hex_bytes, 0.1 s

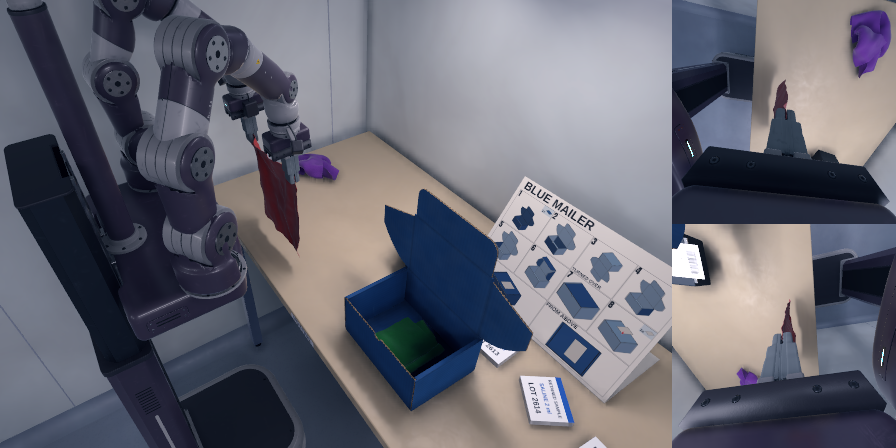R -119 655 926, 4 100 3, -85 4 -53, 2. L -238 657 1113, 4 100 2, 85 -4 52, 2. Base. Camera 951, -2 66 75, 100 3 0

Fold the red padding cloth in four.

800800800800800800FFF800800800800800800FFF800800800
